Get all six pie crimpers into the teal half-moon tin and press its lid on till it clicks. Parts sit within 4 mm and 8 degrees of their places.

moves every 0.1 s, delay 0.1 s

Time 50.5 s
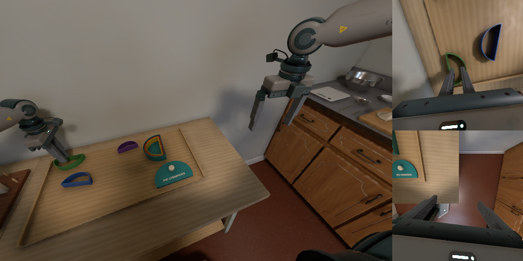C542 R562583350500600500597500523128e622488296 L346639355500600499532499405020e345561270

L500519498
L500511499
L501504499500500500518
hold
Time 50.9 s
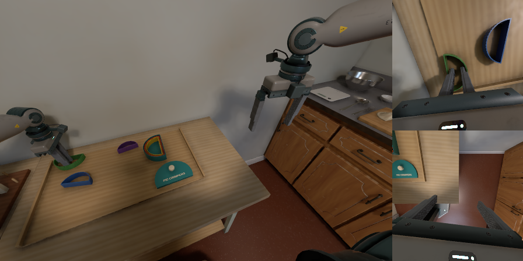C542 R562583350500600500597500523128e622488296 L346646355500600500532500405020e345564270

L501498499
L500494499
L500487499
L501474499501501500500
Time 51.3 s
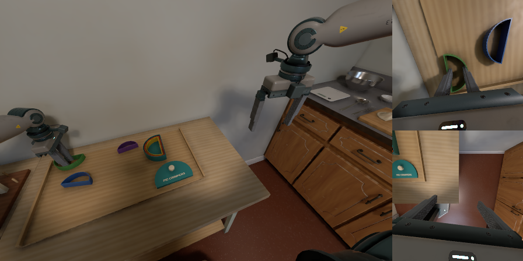C542 R562583350500600500597500523128e622488296 L346646355500600499532499405033e345564271

L504464500501502500500
L513462502501506500500e500482503
Re498502502 L525469504500511500500
L544481509499519500500
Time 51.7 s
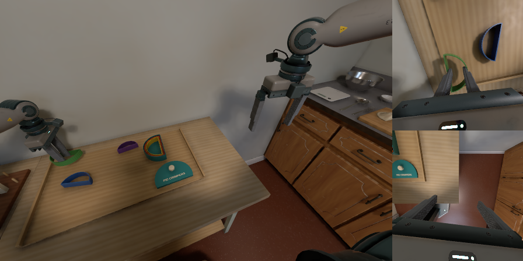C542 R562583350500600500597500523128e622487296 L347636355500600500529500404033e345560270

L561490513499527500500
L572497516500532500500
L577498517500534500500
L579498517500535500500
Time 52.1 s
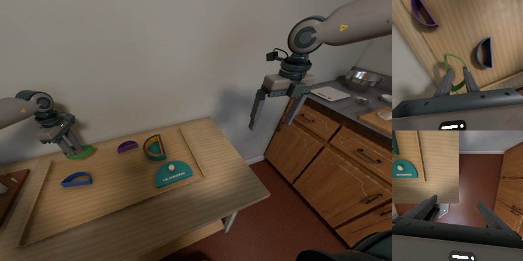C542 R562582350500600500597500523128e622487296 L368632360500600500498500400033e350557278

L580498517500536500500
L580499517500536499500
L580499517500536499500
L580499516500535499500
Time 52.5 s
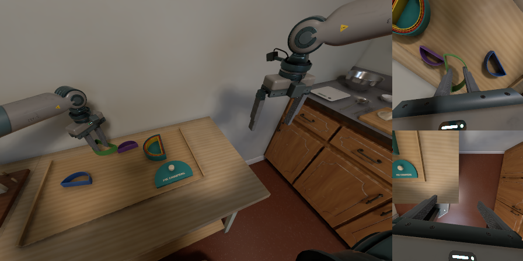C542 R562582350500600500597500523128e622487296 L391631365500600500462499407033e357557288

L579500516500535500500
L579502516500535500500
L578504517500535500500e550503538
L573507516501533499500e549503535
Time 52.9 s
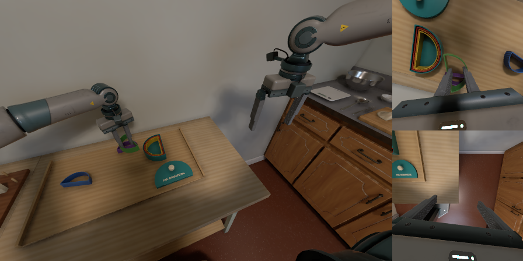C542 R562582350500600500597500523128e622487296 L417632371499600499428499430033e370558301

L564508513501529499500
L546508509501521499500
L528504505500513499500
L513501502
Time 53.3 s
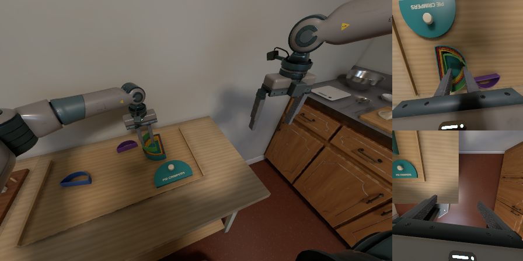C542 R562582350500600500597500523128e622487295 L440633377500600500408500461033e386558312

hold
hold
L499499499501500500500
hold
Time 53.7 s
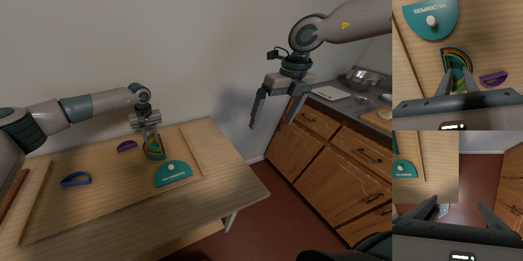C542 R562581350500600500597500523128e622487295 L443634377500600499407500464033e388558313

hold
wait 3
L499499498
L498499498
hold
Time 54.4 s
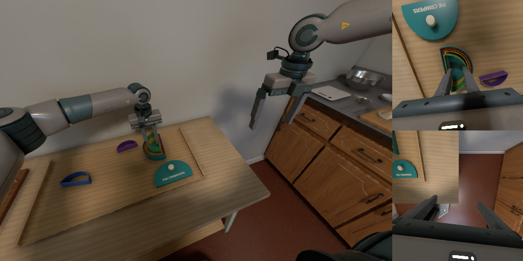C542 R562582350500600500597500523128e622487295 L443634377500600500407500464033e387558313

hold
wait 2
L499500498
L498502497
L498504497
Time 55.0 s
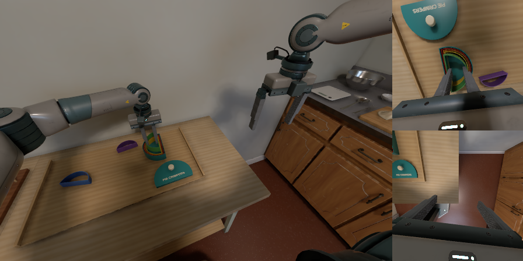C542 R562582350500600500597500523128e622487295 L442634377500600500407500464033e387558312

L498506498
L499506498
L499506499
L500506499
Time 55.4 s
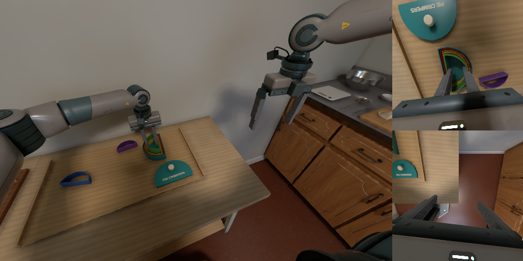C542 R562582350500600500597500523128e622487295 L442636377500600500407500464033e386559312

L500506499
L500506499
L499506498
L499507498
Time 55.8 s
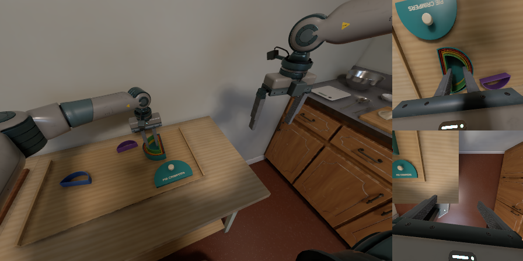C542 R562582350500600500597500523128e622487295 L442638377500600500407500464033e387561312

L499507498
L499507499
L499506499
L499506499
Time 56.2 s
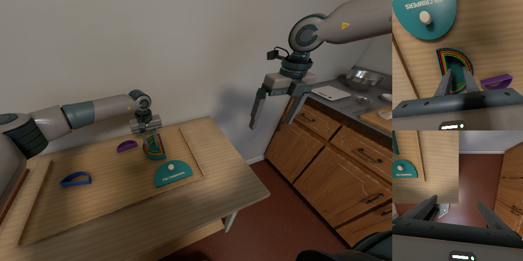C542 R562582350500600500597500523128e622487295 L442641377500600500407500464033e387563312

L499506499
L500506499
L500506499
L500505499
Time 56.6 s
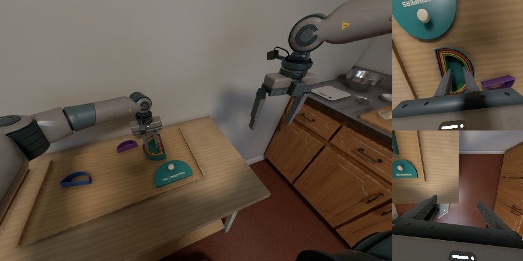C542 R562582350500600500597500523128e622487295 L442644377500600500407500464033e387564312

L499499499
hold
hold
hold
